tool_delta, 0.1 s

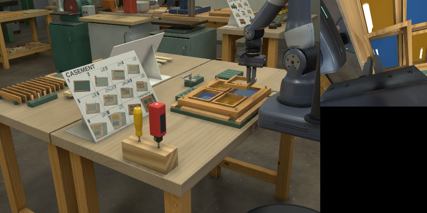R 392 521 1555, -1 100 -1, -84 0 54, 9. Base. Camera 642, -2 38 93, 100 4 0

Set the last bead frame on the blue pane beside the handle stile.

R481490523501500507491 B500500500
